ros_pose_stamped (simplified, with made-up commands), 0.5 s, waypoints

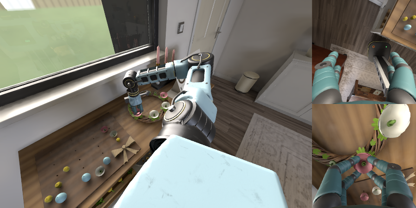R 363 -431 82, 0 0 -100, -76 65 0, 15, tips 19 -16 130, 19 15 130, -19 14 130, -19 -14 130. L 345 306 283, 0 0 -100, 0 -100 0, 112, tips 19 66 131, 19 -66 131, -19 -66 131, -19 66 131. Base. Head -67 45. Camera 84 -75 582, 27 -65 -71, -92 -39 0
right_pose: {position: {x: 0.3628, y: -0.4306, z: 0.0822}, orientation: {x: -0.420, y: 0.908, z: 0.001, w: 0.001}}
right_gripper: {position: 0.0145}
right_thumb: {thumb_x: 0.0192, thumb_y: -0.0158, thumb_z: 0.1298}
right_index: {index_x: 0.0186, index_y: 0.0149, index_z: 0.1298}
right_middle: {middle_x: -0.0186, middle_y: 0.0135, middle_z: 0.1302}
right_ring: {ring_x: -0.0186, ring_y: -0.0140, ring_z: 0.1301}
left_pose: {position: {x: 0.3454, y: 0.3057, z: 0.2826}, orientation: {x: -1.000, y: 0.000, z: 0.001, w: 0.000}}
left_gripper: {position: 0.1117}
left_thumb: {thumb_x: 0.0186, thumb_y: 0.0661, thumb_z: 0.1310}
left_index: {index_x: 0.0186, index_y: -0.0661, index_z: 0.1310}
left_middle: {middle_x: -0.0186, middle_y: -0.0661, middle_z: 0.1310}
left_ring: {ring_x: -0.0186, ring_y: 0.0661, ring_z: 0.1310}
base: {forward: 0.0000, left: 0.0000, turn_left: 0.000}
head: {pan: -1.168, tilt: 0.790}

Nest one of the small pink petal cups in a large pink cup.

right_pose: {position: {x: 0.3637, y: -0.4308, z: 0.0826}, orientation: {x: -0.420, y: 0.908, z: 0.001, w: 0.001}}
right_gripper: {position: 0.0244}
right_thumb: {thumb_x: 0.0197, thumb_y: -0.0217, thumb_z: 0.1301}
right_index: {index_x: 0.0186, index_y: 0.0213, index_z: 0.1302}
right_middle: {middle_x: -0.0186, middle_y: 0.0195, middle_z: 0.1307}
right_ring: {ring_x: -0.0186, ring_y: -0.0195, ring_z: 0.1306}
left_pose: {position: {x: 0.3453, y: 0.3058, z: 0.2826}, orientation: {x: -1.000, y: 0.000, z: 0.000, w: 0.000}}
base: {forward: 0.0000, left: -0.0001, turn_left: 0.000}
